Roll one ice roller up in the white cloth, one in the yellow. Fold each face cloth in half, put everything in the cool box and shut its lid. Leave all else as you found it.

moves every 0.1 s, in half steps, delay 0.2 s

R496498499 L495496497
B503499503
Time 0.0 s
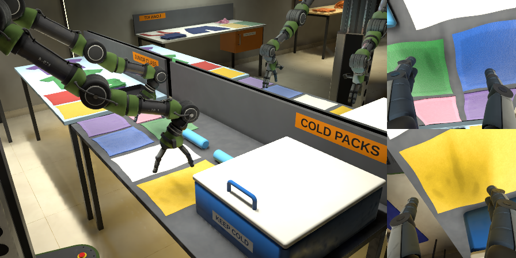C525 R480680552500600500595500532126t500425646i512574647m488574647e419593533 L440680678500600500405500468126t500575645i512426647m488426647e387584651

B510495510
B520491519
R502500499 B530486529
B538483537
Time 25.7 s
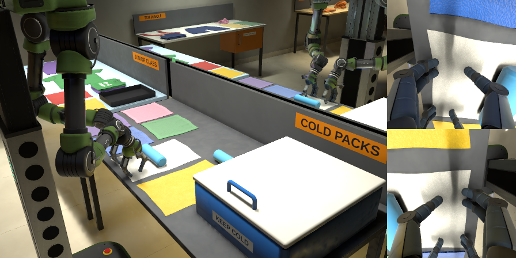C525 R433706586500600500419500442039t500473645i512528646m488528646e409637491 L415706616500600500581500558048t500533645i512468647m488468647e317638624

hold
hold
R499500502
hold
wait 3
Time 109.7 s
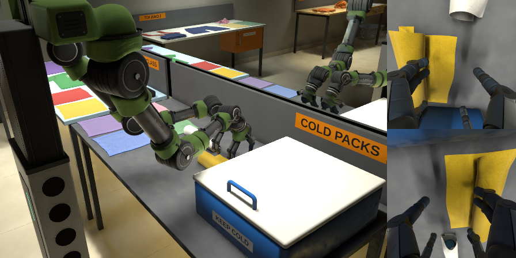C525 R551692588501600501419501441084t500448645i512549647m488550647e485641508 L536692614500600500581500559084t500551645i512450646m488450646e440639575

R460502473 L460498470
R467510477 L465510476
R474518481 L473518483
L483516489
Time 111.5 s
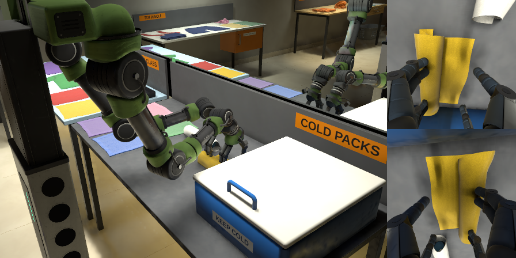C525 R543693582500600500419500441086t500448645i512552646m488552646e479645502 L528693608499600500581501559085t500551645i512449647m488449647e432644571

R514508508i500496501m500496500 L513508510
R515510509i500495501 L514508511i500503500m500502500
R514510511m500495500 L514508511
R513510510i500495501m500496501 L513508510i500503500
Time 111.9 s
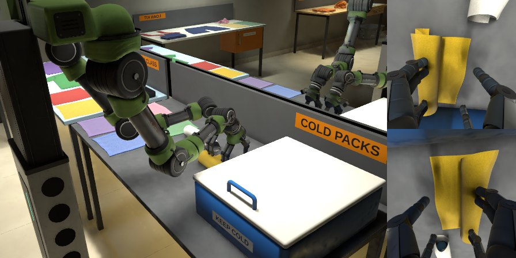C525 R546693584499600500419499441087t500448645i512553646m488552646e481644504 L530693609499600500581501559086t500551645i512448647m488448647e434643572

R513508510m500497501 L513508510
R512508507m500499501 L513508510
R512508507i500501501 L513506510
R510508506m500502501 L511506509i500499500
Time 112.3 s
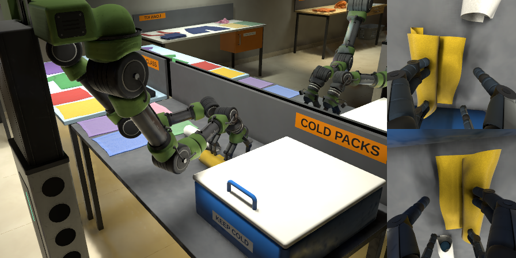C525 R548693586499600500419499441082t500448645i512547647m488547646e483643506 L533694611499600500581501559083t500551645i512451646m488451647e437641573

R511508509i500503501m500503501 L511506509m500498500
R511508509i500503500 L513506510
R513508510i500503500m500503500 L515506509i500498500m500498500
R514510508i500503499m500503500 L514506508
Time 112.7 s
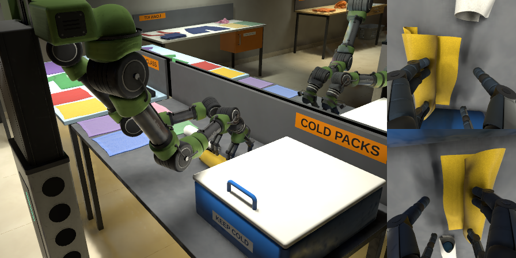C525 R551694587500600500419500441082t500448645i512547647m488547647e485642507 L535695613499600500581501559083t500551645i512451646m488451647e439640574

R512508507m500503500 L513506510
R512508507i500503499m500503500 L513508510
R512508507 L513510510
R511510509 L513512510
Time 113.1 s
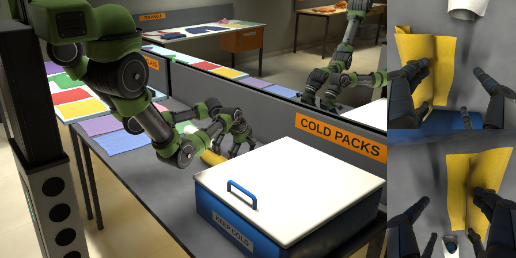C525 R553695589500600500419500441084t500448645i512550647m488549647e487640509 L537696614499600500581500559084t500551645i512450646m488450647e441638575

R511510509i500499500 L514512508
R511508509 L514514508
R512508507 L511516509
R510506506 L507514507
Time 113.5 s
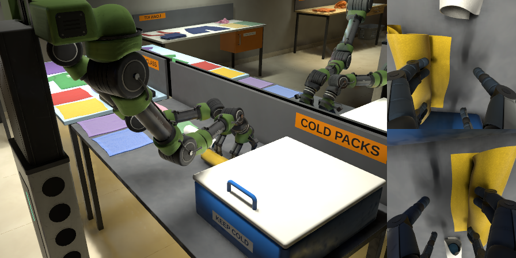C525 R555696591500600500419500441085t500448645i512551646m488550647e488638511 L540698616500600500581500559085t500551645i512450646m488450647e444636577

R505504503 L504508505
hold
hold
Rm500501499
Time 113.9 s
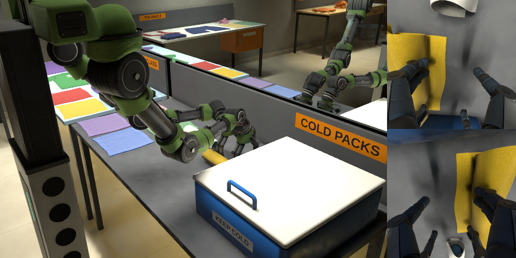C525 R557698592500600500419500441085t500448645i512550647m488551647e490637513 L541700617500600500581500559084t500551645i512450646m488450647e446634578

hold
R500498500 L498498499
R503494502 L504490498
R510488504500502500500m500501500 L507480497
R508476503 L508468495498502499500
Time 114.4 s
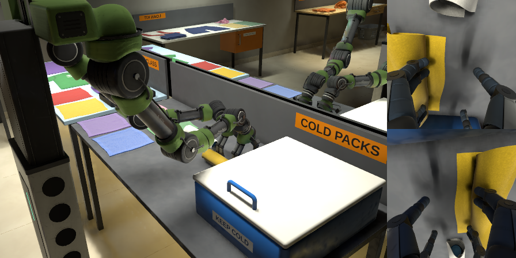C525 R557698592500600500419500441085t500448645i512550647m488551646e490637513 L541701618500600500581500559085t500551645i512450646m488450647e446634578

R501466498m500499500 L503460495
R487464490 L495454492
R477466484 L484456488
R467476477 L472464480
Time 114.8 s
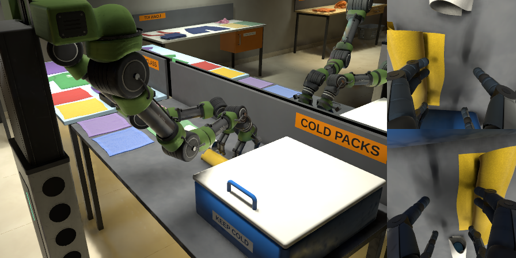C525 R558694592500600500419500442085t500448645i512550647m488551646e491636514 L543696617500600500581500558085t500551645i512450646m488450647e447634578

R464484475 L465476473
R464496475m500500501 L461490471
R468504476 L463502472
R475514480 L469512478
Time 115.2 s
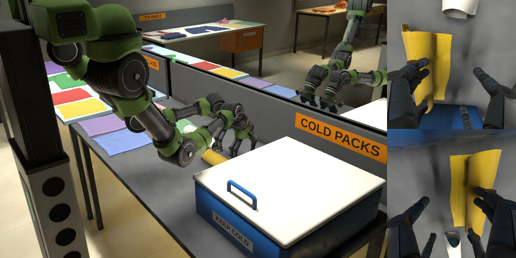C525 R554690589500600500419500442085t500448645i512550647m488551646e487639510 L539691614500600500581500558085t500551645i512450646m488450647e443637576

R481520486 L477518484
R486516492 L486516489
hold
hold
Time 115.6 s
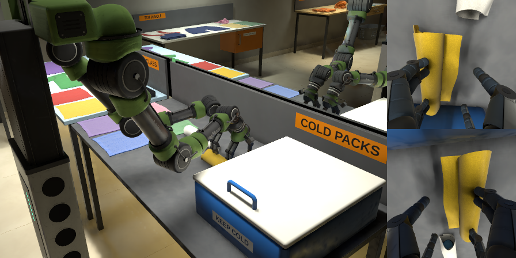C525 R550693586500600500419500442085t500448645i512550647m488551647e484642507 L534693611500600500581500558085t500551645i512450646m488450647e438641574

hold
Lm500501500
hold
Rm500499499 L498502499
R499504497 L498504499
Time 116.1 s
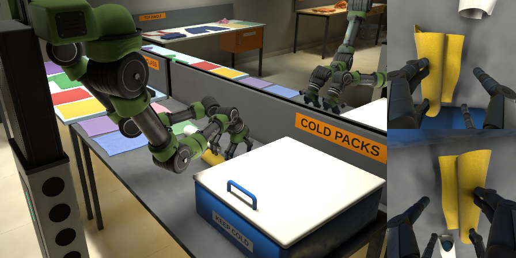C525 R549693586500600500419500442085t500448645i512550647m488551647e483643506 L534693610500600499581500558085t500551645i512450646m488450647e437641573

hold
R498506499
R502504501 L501504503
R509504505m500500501 L506504506
R514504508 L511504509
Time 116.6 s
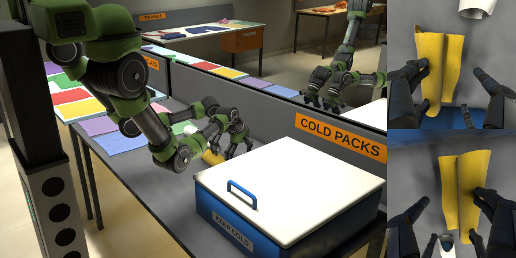C525 R549694586500600500419500442085t500448645i512551646m488550646e484642506 L534693610500600499581501558085t500551645i512450646m488450646e437641573

R517504511 L514504511
R519504512i500498501 L516504512i500501501
R519506512i500497501m500497501 L518504513i500502501
R519506512i500496501 L518506513
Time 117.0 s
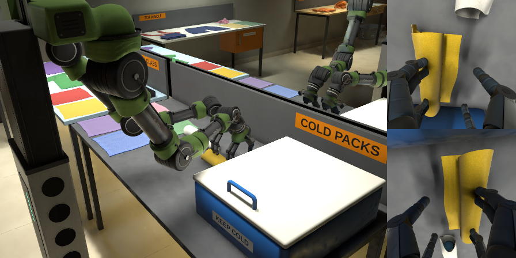C525 R551693587499600500419499442087t500448645i512553646m488552646e485641508 L535693612499600499581501558086t500551645i512448646m488448646e439640574

R519506512i500495501m500495501 L518506513i500503501m500503501
R516508512i500494501 L518506513i500503501
R516508512 L516506512i500503501
R516506512m500497500 L516506512
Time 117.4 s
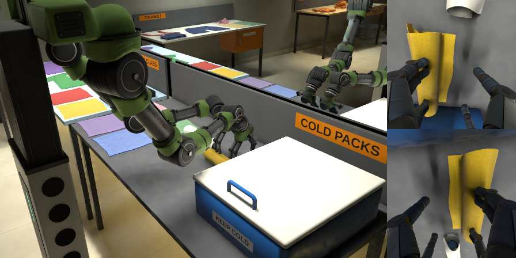C525 R554693589499600499419499442086t500448645i512551647m488551647e488639510 L539693614499600499581501558085t500551645i512449647m488450647e442637576

R515506509 L514504511
R514504508 L514504511m500499500
R514504511i500501500m500501500 L514504511i500499500
R514504511i500502500m500502500 L516504512i500499500
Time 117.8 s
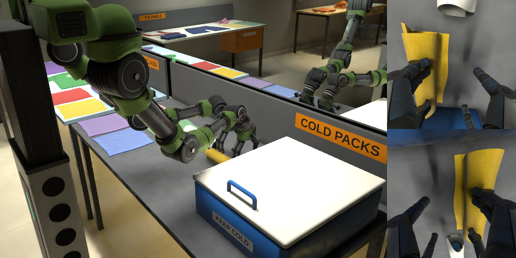C525 R557694591499600500419499442082t500448645i512547647m488547647e490637513 L541694616499600499581501558082t500551645i512452647m488452647e445635577

R516504512 L516504512i500498499m500499499
R516504512i500502500m500503500 L516504512
R516504512i500502499 L514504511
R512504507 L511504509m500499500
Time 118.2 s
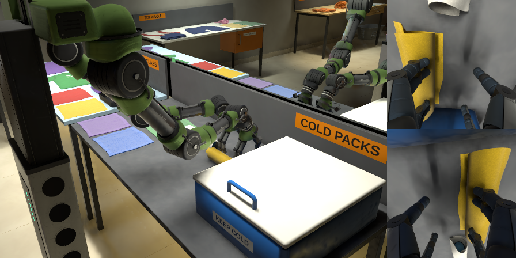C525 R560695593500600500419500442083t500448645i512548647m488549647e492635515 L544695618500600499581501558083t500551645i512451647m488451647e448632578

hold
R502500501i500501500
Rm500501500
hold
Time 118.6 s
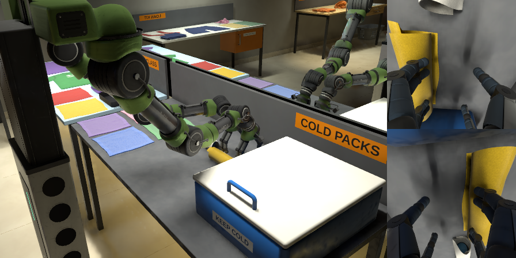C525 R562696595500600500419500442085t500448645i512550646m488550647e494633517 L546696619500600499581500558084t500551645i512450646m488450646e451630580

hold
R498490496502500497500 L497490498504500498500
R496480495503498495500 L495480497505498496500
R491472492m500501500 L491470495506498494500
R486468489503498495500 L486466492
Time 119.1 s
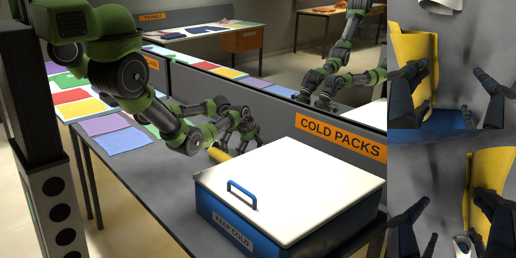C525 R562695595501600501419501442085t500448645i512550646m488550647e494633517 L546695620501600500581499558084t500551645i512450646m488450646e450630580

R479474485 L481472486
R472482480m500499500 L472482480
R469494478 L469492478
R469504478 L467502477
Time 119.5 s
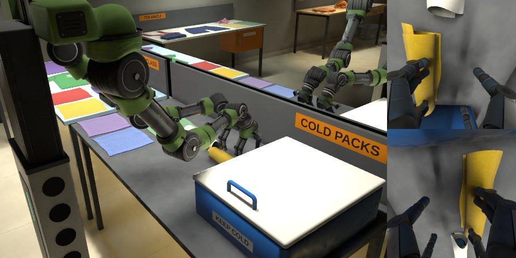C525 R560691593503600502419504441085t500448645i512550646m488551647e491636514 L544691618503600502581496559084t500551645i512450646m488450647e447633578

R474512481 L474512481
R481516486 L481518486
R489514491 L489514491
L494508494
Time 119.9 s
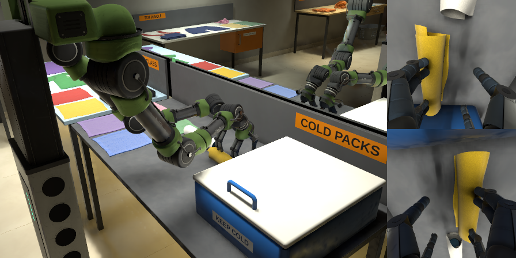C525 R555691590503600502419504441085t500448645i512550646m488550647e487639510 L540691615503600502581496559084t500551645i512450646m488450647e442637575

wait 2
R498500499
hold
R498502499 L498502499
R498504499m500501500 L498504499
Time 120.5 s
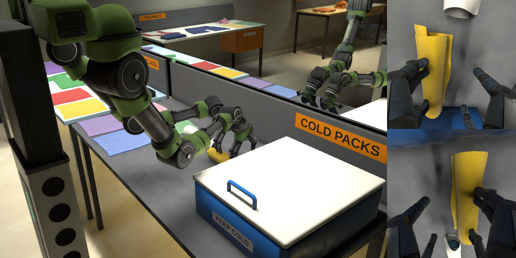C525 R555693590503600502419504441085t500448645i512551646m488550647e486640509 L539693614502600502581497559085t500551645i512450646m488449646e441638575

Li500500501
R498504499
R502504501 L501504503
R509504505 L507504507
R514504508m500499500 L513504510501500498500i500501500m500501501
R517504511i500499500m500499500 L516504512i500502500m500502501
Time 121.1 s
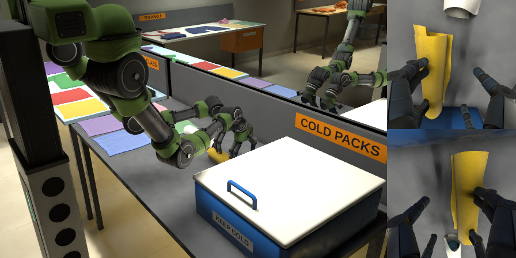C525 R555693590503600502419504441085t500448645i512551646m488551646e486640509 L539693614502600502581497559085t500551645i512449647m488449646e441638575

R517504511 L518504513
R518506513i500497501 L518506513
R518506513 L518506513i500504500m500504500
R518508513m500497501 L517508515
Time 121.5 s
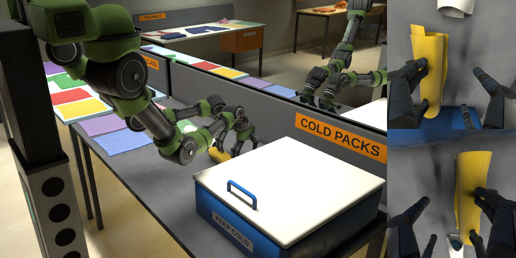C525 R557693591503600502419503441087t500448645i512552646m488552646e488638511 L542692616502600502581497559087t500551645i512448647m488448647e444636576

R518508513i500496501 L517508515i500504501m500504501
R518508513i500496501 L517506515
R517510511i500496501m500497501 L517506515i500503501m500503501
R515508509 L515508514
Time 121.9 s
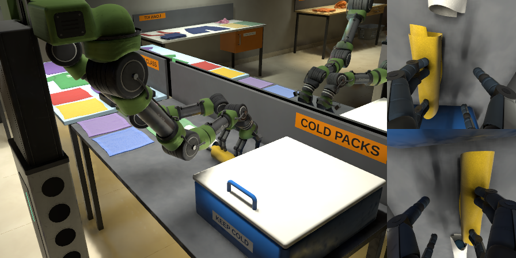C525 R560692594502600501419503441086t500448645i512551646m488551646e491635514 L545692618502600502581497559084t500551645i512450646m488451646e447633578

R514508511 L515506514i500499500m500499500
R514508511 L516504512
R514508511 L516504512i500497500m500498500
R515508509i500499501 L516506512i500497500m500497500
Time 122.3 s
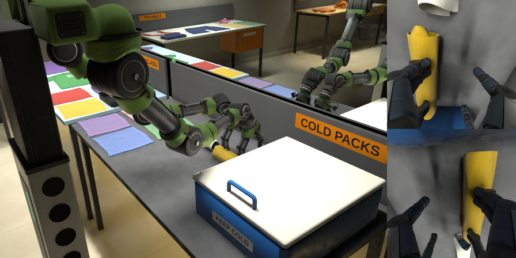C525 R563692596502600501419503441084t500448645i512549647m488550647e494633517 L548693620502600502581497559081t500551645i512453647m488453647e450630579

R514510511 L515506514i500497500
R514510511 L513506513i500496500m500497500
R512508507i500501500m500501500 L511504509m500497500
Ri500502500 L507502504m500497500
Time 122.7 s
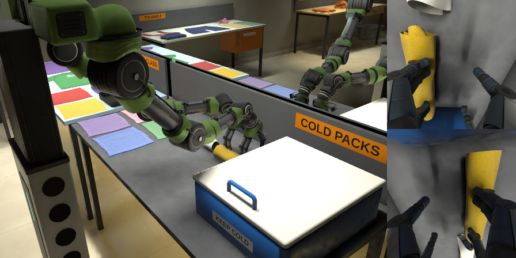C525 R566693598502600502419503441082t500448645i512547647m488548647e496630519 L550694623502600502581497559083t500551645i512452647m488452647e454627581

Ri500503500m500502500
Ri500504499m500502500
Rm500503500
Ri500504499 Lm500498499
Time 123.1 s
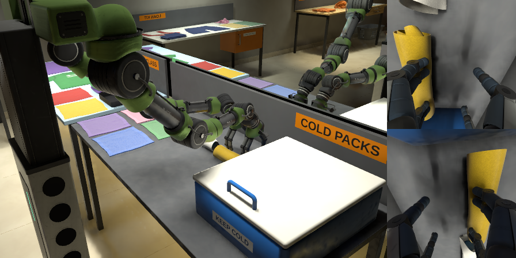C525 R568694599503600502419503441083t500448645i512548647m488548647e498628520 L552694624503600502581496559085t500551645i512449647m488450647e456624582

Li500500499m500500499
Ri500503500m500502500
Lm500501500
R497496498m500502500 L497494501
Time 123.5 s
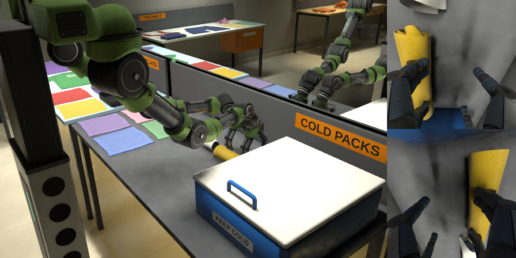C525 R568694599503600502419504441085t500448645i512550646m488550647e497628520 L552694624503600502581496559085t500551645i512449647m488449646e456624582

R497486498e504480505 L497484501e505478503
R497470498e504464505 L497470501e505464503
R498454499e504446505 L498454499e505446503
R498440499i500499500m500499500e504440505 L497440498e505440503
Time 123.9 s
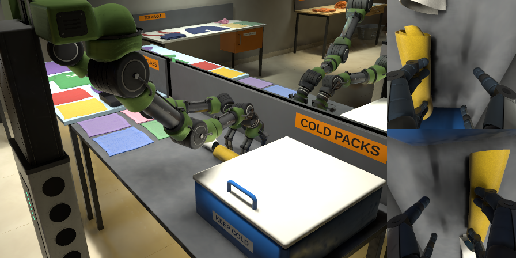C525 R568693599503600502419504441086t500448645i512551647m488551647e497628520 L552693624503600502581496559085t500551645i512449646m488450646e456624582

R498428499e504438505 L497428498e503440502
R498430499e504438505 L497430498e503440502
R497434498i500499500e504438505 L497434498e503438502
R497440498e504436505 L497440498e505436503
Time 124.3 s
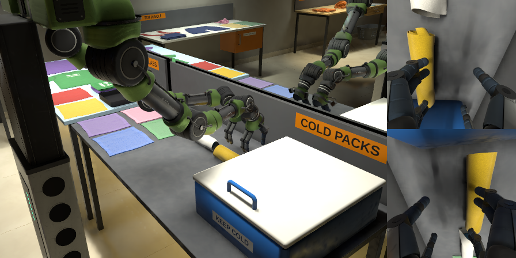C525 R568684599503600502419504441086t500448645i512551647m488551647e497620520 L552684624503600503581496559085t500551645i512449646m488450646e455617582

R498440499e504434505 L498440499e506434501
R498440499e504436505 L498440499e508434503
R499440497e504436505 L498440499e506436501
R498440496e504436505 L497440498e505436503
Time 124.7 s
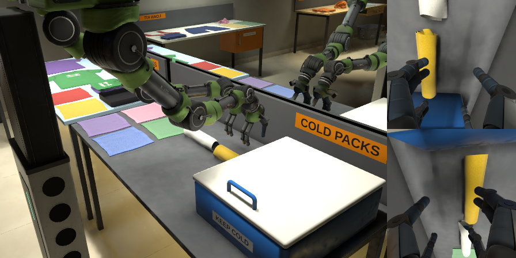C525 R568674599503600502419504441085t500448645i512551647m488551647e497611520 L552674624503600502581496559085t500551645i512449646m488450646e455608582

R498442496e504434505 L497440498e505434503
R497440498e504434505 L497440498e505432503
R498440499e506432506 L498440499e508432503
R498438499e506434506 L498438499e508434503
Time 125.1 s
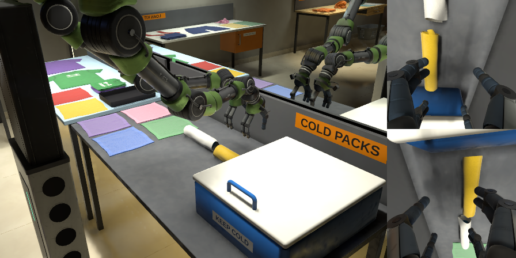C525 R568665599503600502419504441085t500448645i512551647m488551647e497602520 L552665624503600502581496559085t500551645i512449646m488450646e455599582

R498440499e506436506 L498438499e505436503
R497442498e504436505 L497442498e505438503
R497450498e506436506 L497450498e508434503
R497462498e505442508 L497462498e510440504
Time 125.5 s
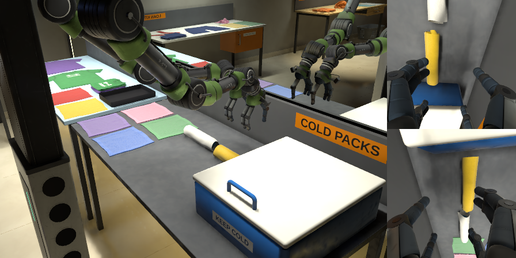C525 R568655599503600502419504441085t500448645i512551647m488551647e497592520 L552656624503600502581496559085t500551645i512449646m488450646e455589582

R497476498 L497476498e510456504
Le507476504
hold
hold
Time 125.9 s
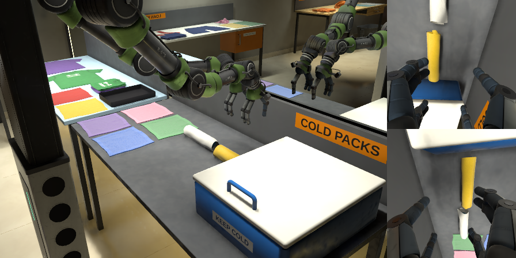C525 R568650599503600502419504441085t500448645i512551647m488551647e497584520 L552650624503600502581496559085t500551645i512449646m488450646e456580582

hold
B500495500
B500486500
R500498496 B500474500
